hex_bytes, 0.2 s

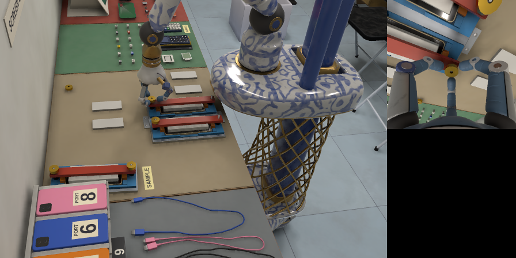R -86 840 1093, 0 100 0, -100 0 -8, 34, tips 0 -25 133, 21 12 132, -22 13 132. Base. Camera 892, 4 66 75, 100 -7 0

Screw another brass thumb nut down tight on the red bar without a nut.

8008008007FE80024EC37800800800800800800800800800800800800
